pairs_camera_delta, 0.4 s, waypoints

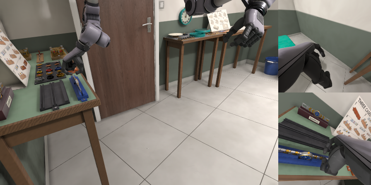R -323 -88 817, 2 90 45, -99 7 -11, 4, tips 15 33 108, 22 60 109, 5 44 74, -11 40 66, -27 38 59. L 311 -166 574, -58 68 45, 3 -53 85, 32, tips 15 -14 109, 24 -79 111, 5 -43 74, -11 -40 66, -27 -38 59. Base. Camera 1197, -6 -88 -47

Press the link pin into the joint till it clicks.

R: position x=+2 y=-6 z=-2 rotation rx=+0.7 ry=+0.4 rz=-0.9 grip=+1 thumb thumb_x=+0 thumb_y=+0 thumb_z=-1 index index_x=+0 index_y=+1 index_z=+0 middle middle_x=+0 middle_y=+0 middle_z=-1 ring ring_x=+0 ring_y=+0 ring_z=+0 little little_x=+0 little_y=+1 little_z=+0 | L: position x=+0 y=+0 z=+0 grip=+1 thumb thumb_x=+0 thumb_y=+0 thumb_z=+0 index index_x=+0 index_y=+0 index_z=+0 middle middle_x=+0 middle_y=+0 middle_z=+0 ring ring_x=+0 ring_y=+0 ring_z=+0 little little_x=+0 little_y=+0 little_z=+0 | base forward=+0 left=+0 turn_left=+0.0
